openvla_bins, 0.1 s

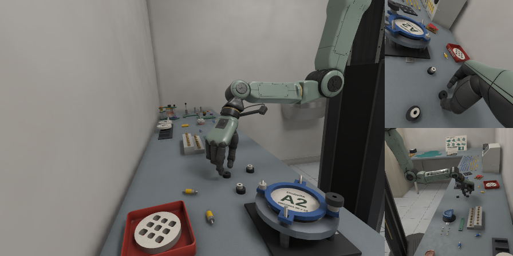R 109 128 593, 8 96 25, -66 24 -71, 20, tips 19 29 149, 20 83 150, 8 52 90, -14 48 80. Camera 317, -8 -96 -25

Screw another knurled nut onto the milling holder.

128 132 129 128 128 128 44 128 128 128 128 128 128 128 128 128 128 128 128
